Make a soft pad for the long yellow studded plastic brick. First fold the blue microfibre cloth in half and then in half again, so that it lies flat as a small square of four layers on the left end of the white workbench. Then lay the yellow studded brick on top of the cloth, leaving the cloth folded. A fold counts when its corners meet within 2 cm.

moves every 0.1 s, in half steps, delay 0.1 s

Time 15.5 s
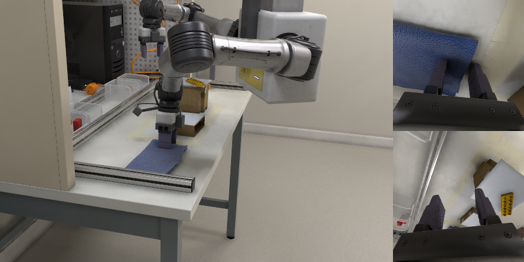C520 R458576679500600500591500542054e495542750 L480626569496599488527512595040e497538506

hold
L501502502
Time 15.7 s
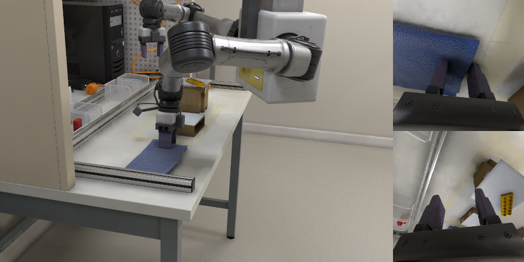C520 R458576679500600500591500542054e495542750 L480626568496599488527513595028e497538506

hold
hold
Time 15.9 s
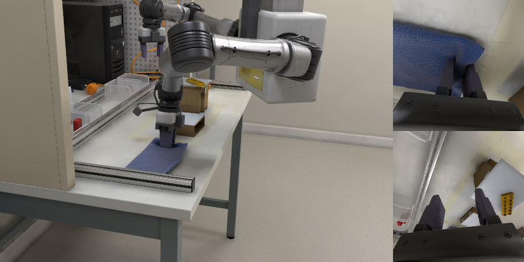C520 R457576679500600500591500542054e495542750 L480626568496599488527513595015e497538506

hold
hold
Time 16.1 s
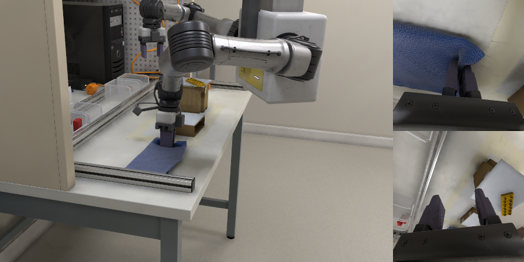C520 R457576679500600500591500542054e495542750 L480626569496599488527513595007e497538506

L503504501
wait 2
L501482497508500497500
L500464493515500494500
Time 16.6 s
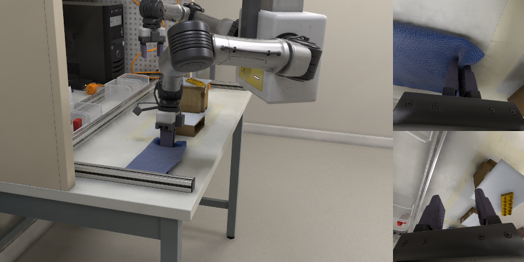C520 R457576679500600500591500542054e495542750 L480626569496599488527512595007e498537505

L495450479522500492500
L492444464526500492500
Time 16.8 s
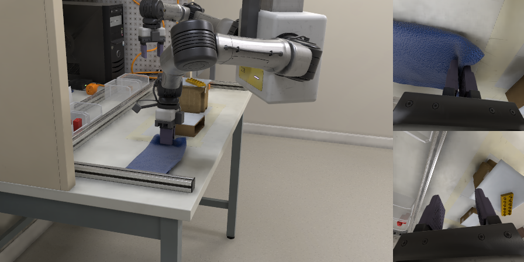C520 R458576679500600500591500542054e495542750 L480621568499600494527506596007e502536499

L487446453527500493500
L486454444526500492500
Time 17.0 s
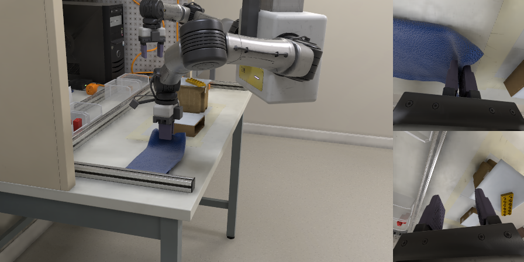C520 R458576679500600500591500542054e495542750 L479615563501600504527496596007e510535491

L485464440526500492500
L483470436527500493500
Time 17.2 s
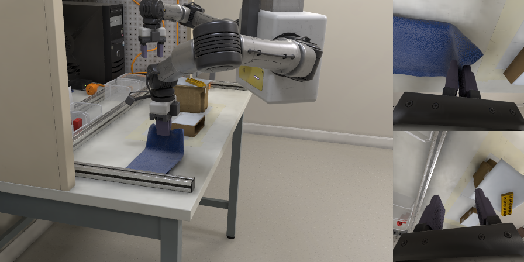C520 R458576679500600500591500542054e495542750 L478611559503599511527489596007e514535488

L483480434527500493500e564520451
L482488432526500492500e555524460
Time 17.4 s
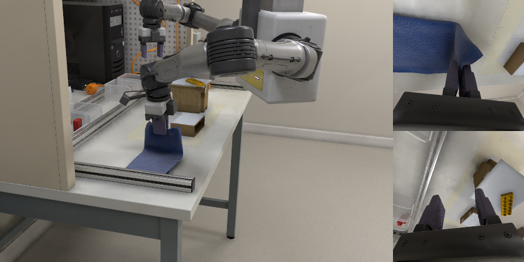C520 R458576679500600500591500542054e495542750 L476607550506597523527476593007e524538479

L483502434526500492500e544530469
L484514438526500492500
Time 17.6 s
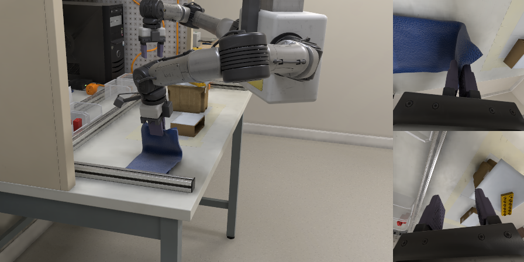C520 R458576679500600500591500542054e495542750 L474606545509595530526469592007e527539477

L486526441524500493500
L487532446524500493500
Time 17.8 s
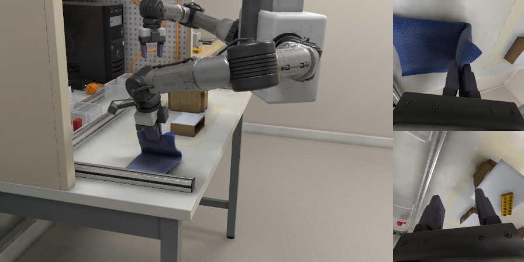C520 R458576679500600500591500542054e495542750 L472608537512591540525458587007e532545474

L488536450524500493500
L489534459523500494500
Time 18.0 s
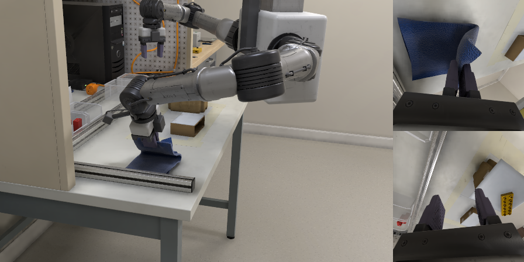C520 R458576679500600500591500542054e495542750 L471611532514588546524452584007e533547473

L492530467518500495500
L493524476513500498500
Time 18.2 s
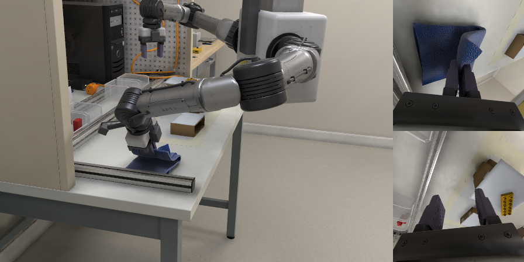C520 R458576679500600500591500542054e495542750 L470616527516582555522443579007e534553472

L495514486507500500500
hold
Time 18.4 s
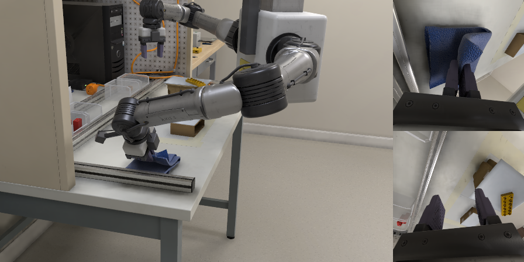C520 R458576679500600500591500542054e495542750 L469618524517580558522440577007e534555472

L501500502502500499500
hold
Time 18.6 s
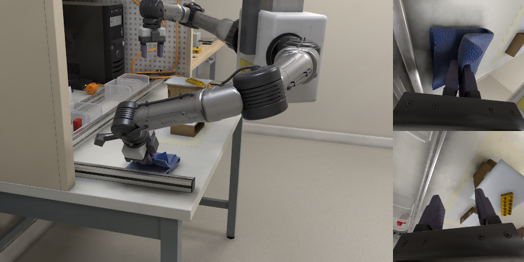C520 R458576679500600500591500542054e495542750 L469618524517580558522439576007e534555472

hold
hold
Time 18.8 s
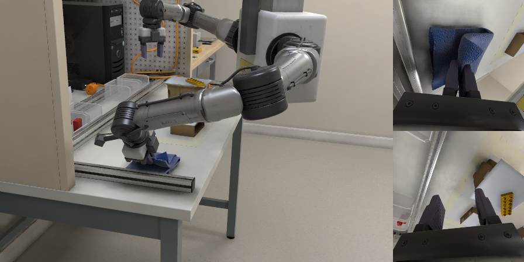C520 R458576679500600500591500542054e495542750 L469618524517579559522439576007e534555472

L497508492
L494514485500500500515
L494512487
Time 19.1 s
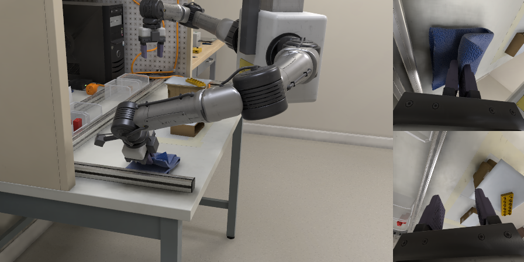C520 R458576679500600500591500542054e495542750 L469618524517579559522439576007e534555472

hold
L500500500
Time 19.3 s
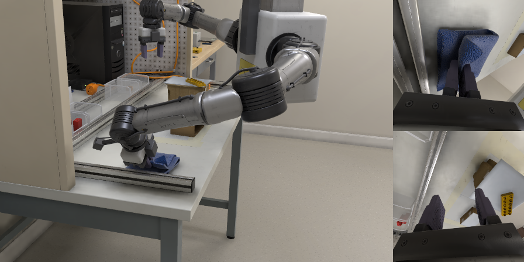C520 R458576679500600500591500542054e495542750 L468620522517579558522439576013e534556472

L502498499
L498490494
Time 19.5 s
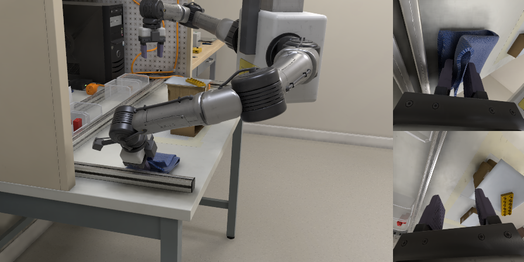C520 R458576679500600500591500542054e495542750 L468620522517579559522439576022e534556472

L495478486e503482498
L492464478
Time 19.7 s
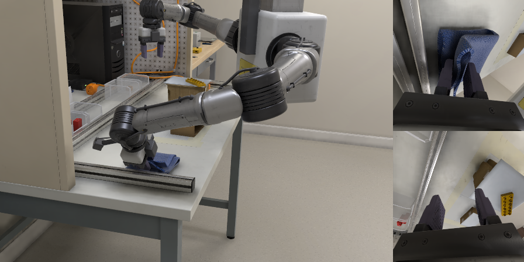C520 R458576679500600500591500542054e495542750 L468619522517579559522439576022e534554472

L494450470497498499500
L498430451486494500500
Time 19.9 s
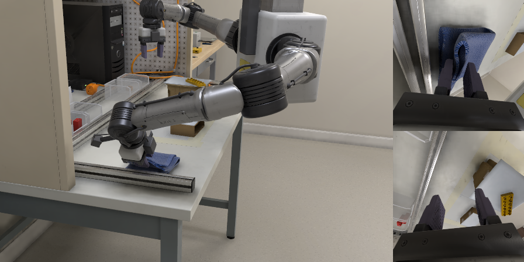C520 R458576679500600500591500542054e495542750 L467614519517579559522439576022e535552472

L508416427471488500500
L528426403464484501500e561450480
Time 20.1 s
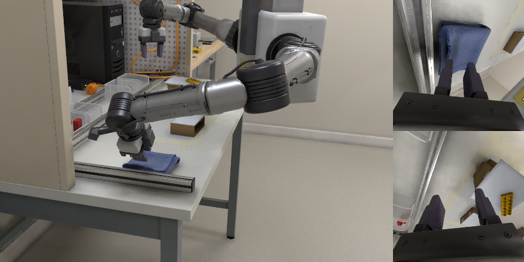C520 R458576679500600500591500542054e495542750 L467609515516582556520442579022e537550471

L543450390463484503500e575462478
L549472396468486503500
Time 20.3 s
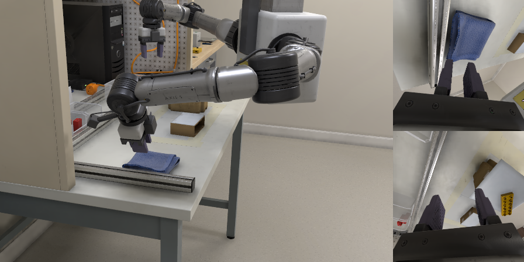C520 R457576679500600500591500542054e495542750 L470599502511590542514456589022e547543468

L545486411471488500500
L534490433478492500500
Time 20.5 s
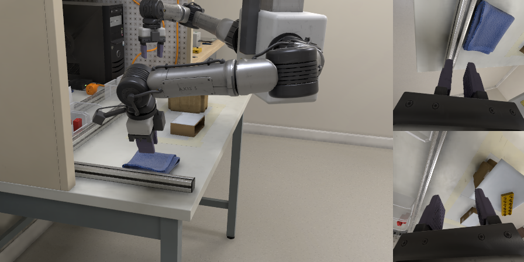C520 R458577679500600500591500542054e495542750 L474597494509593535511464593022e551542467

L523494453486494500500
L512496475493496500500
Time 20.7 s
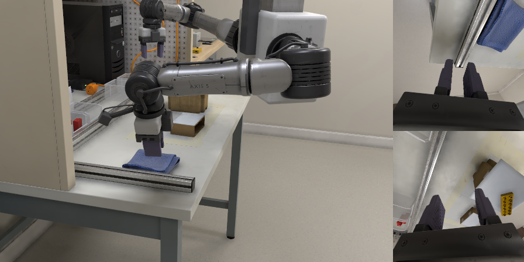C520 R458576679500600500591500542054e495542750 L479596485507596526508473596022e557542465

L504500492
hold
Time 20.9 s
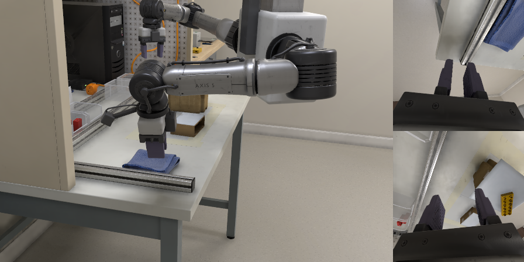C520 R458576679500600500591500542054e495542750 L480595483507597524506475597022e558542465

hold
hold
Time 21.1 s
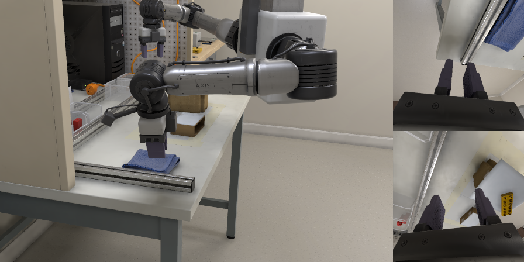C520 R458576679500600500591500542054e495542750 L480595483507597524506475597022e558542465

B499500500
B493504504
B482510510
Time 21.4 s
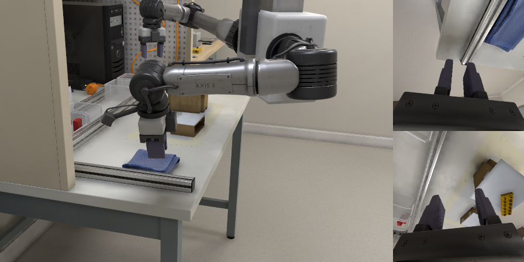C520 R458576679500600500591500542054e496542750 L480595483507597524506475597022e559542465

B469517517
R511504498500500500500 L511502495499500498500 B458524522
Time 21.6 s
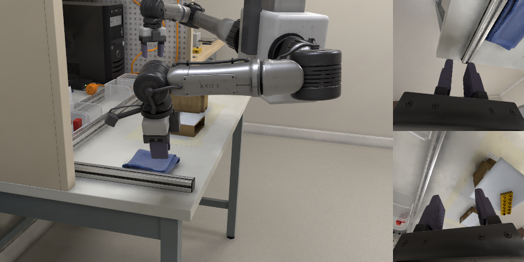C520 R461576676500600500590500544054e499542746 L486595481506597524505475597022e569542463

B451529526
B448532529
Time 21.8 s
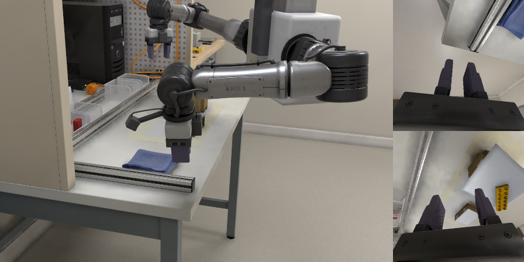C520 R470576669500600500588500547054e506542741 L503596475506597524501476597022e586542460

B448534529
B452532527
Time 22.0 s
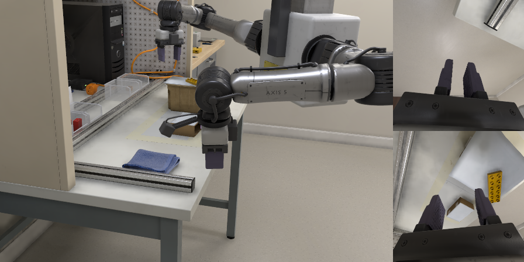C520 R481576661500600500586500550054e513542734 L522596468505597524497476597022e606542457

B459528523
B470523518
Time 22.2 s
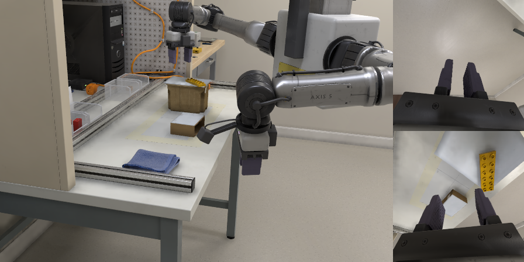C520 R491577653500600500584500554054e520542728 L540595462504597524493476597022e622542455

B482515512
hold
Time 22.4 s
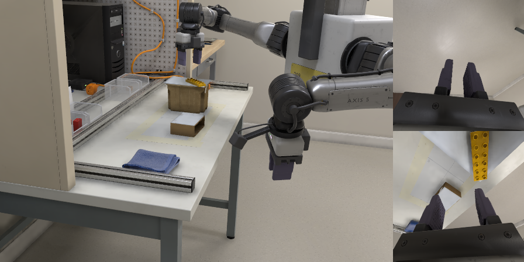C520 R497577648500600500583500556054e523542724 L551596459503597525491476597022e631542453

hold
hold
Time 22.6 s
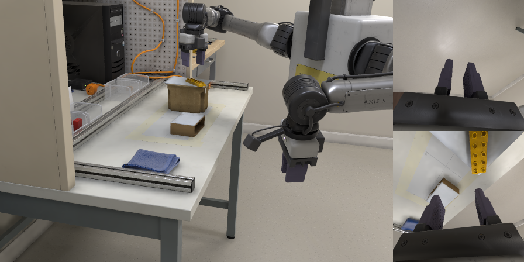C520 R498577647500600500583500556054e523542724 L553595457503597525490476597022e632542453

hold
hold
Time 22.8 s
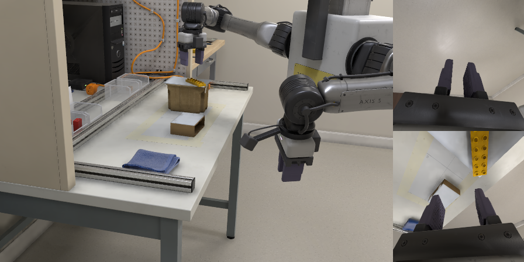C520 R497576648500600500583500556054e523542725 L550595459503597525491476597022e630542454

hold
hold
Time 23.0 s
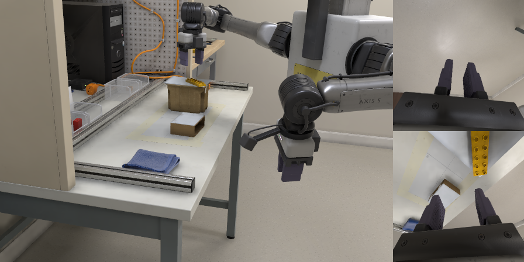C520 R497576648500600500583500556054e523542725 L551595458503597525491476597022e630542454

hold
hold
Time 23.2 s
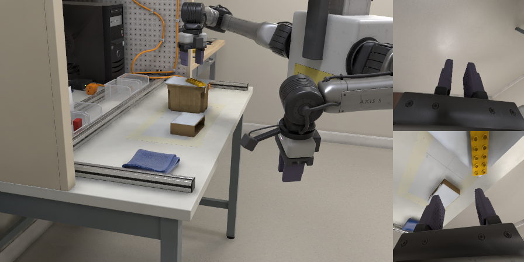C520 R497576648500600500583500556054e523542725 L551596458503597525491476597022e631542454

R502504503
R508520526
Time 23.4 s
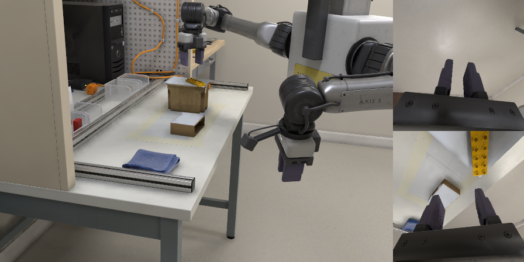C520 R497576648500600500583500556054e523542725 L551595458503597525491476597022e631542454

R514540551
R520554568500502500500
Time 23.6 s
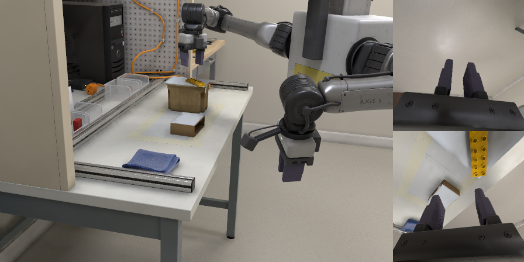C520 R498578650500600500583500556054e524544726 L551595458503597525491476597022e631542454

R522556570
R518546558
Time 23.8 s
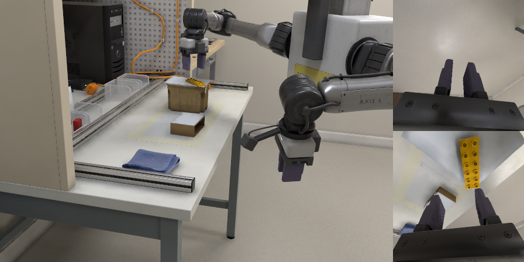C520 R500584657500600500583500556054e531548731 L551595458503597525491476597022e631542454

R511534541
R506518523
